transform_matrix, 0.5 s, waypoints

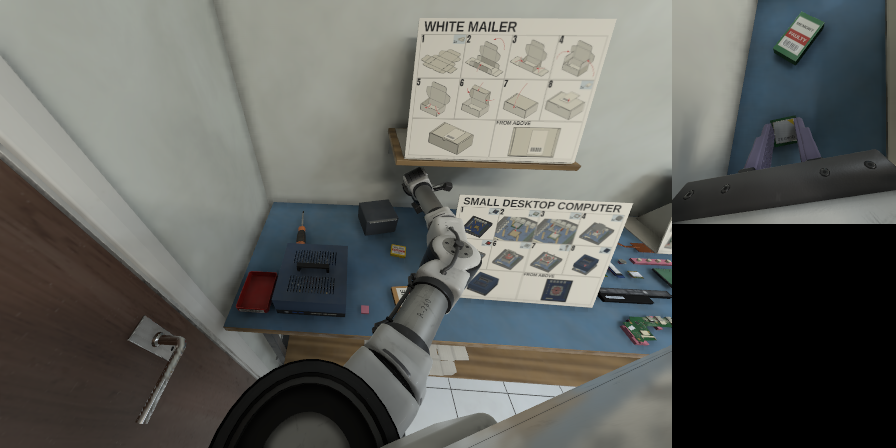R 757 -560 27, -2 -53 -85, -100 4 0, 29. Base. Head -16 45. Camera 249 -23 624, 68 -20 -71, -28 -96 0
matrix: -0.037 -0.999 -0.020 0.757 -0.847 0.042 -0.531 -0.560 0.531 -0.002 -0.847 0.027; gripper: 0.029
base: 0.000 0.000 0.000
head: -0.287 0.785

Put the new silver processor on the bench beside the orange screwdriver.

matrix: 0.092 -0.992 0.091 0.734 -0.728 -0.129 -0.673 -0.523 0.680 -0.005 -0.734 0.061; gripper: 0.000
head: -0.285 0.785
